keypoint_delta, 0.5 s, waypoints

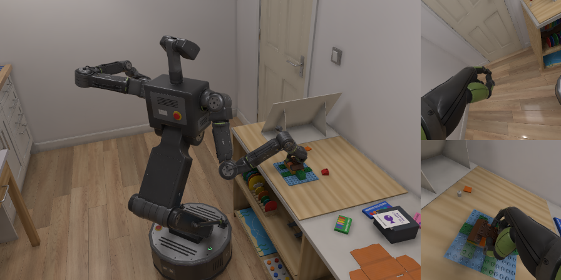R 378 1056 1476, -11 96 25, 96 4 26, 16, tips 17 25 107, 18 67 107, 6 44 63, -10 43 56, -22 41 51. L -436 886 2036, 1 100 2, -79 2 -61, 0, tips 33 -78 94, 29 -110 121, 5 -41 64, -9 -38 59, -22 -37 54. Base. Camera 1118, -2 52 85, 100 5 0

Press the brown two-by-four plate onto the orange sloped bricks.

R500517500512501504484500497t502520491i503482491m500501500r500500500l500500499 L500500501499501499499501499t500500501i500501500m500500500r500500500l500499501 B500500500
